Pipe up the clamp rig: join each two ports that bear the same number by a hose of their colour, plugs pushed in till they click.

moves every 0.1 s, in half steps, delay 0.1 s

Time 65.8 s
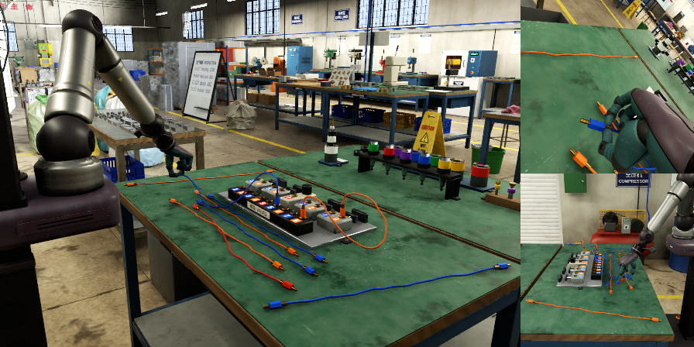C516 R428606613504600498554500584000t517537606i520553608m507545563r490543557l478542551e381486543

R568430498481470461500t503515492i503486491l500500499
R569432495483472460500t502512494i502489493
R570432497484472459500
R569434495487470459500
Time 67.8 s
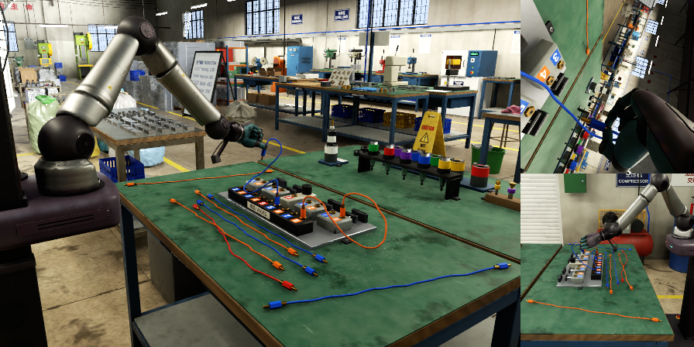C516 R508583613590537521477500597000t516537606i519553608m507545562r490543556l478542550e423495545

R531584500t505524483i505478482
R516560500t504520487i504481486m500501499r499501499
R509542498502498499500t503516491i503485490m500501498l500501499
R506530498t503513493i503488492m500500499
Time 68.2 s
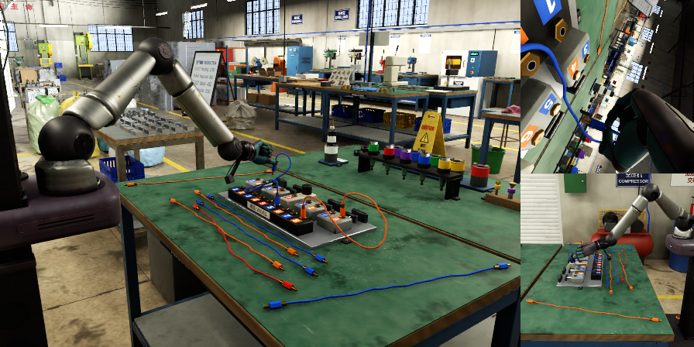C516 R514596614591534524475500597000t516537606i519553608m507546562r490543555l478542550e428505549

R506524498l501500500
Rm500500501
R502508499
hold
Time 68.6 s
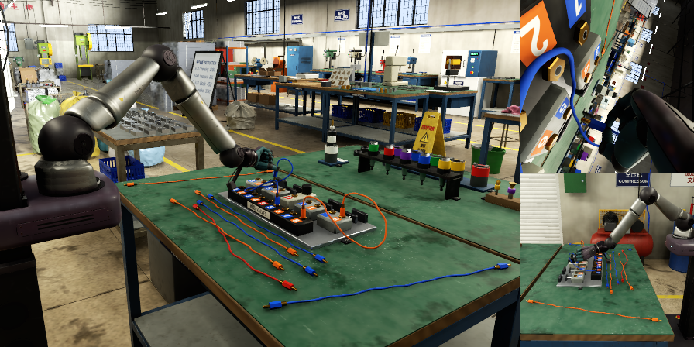C516 R515599614591534525474500597000t516537606i519553608m507546561r489543555l478542550e430508550

hold
hold
R502508499
R503518500
R503524500
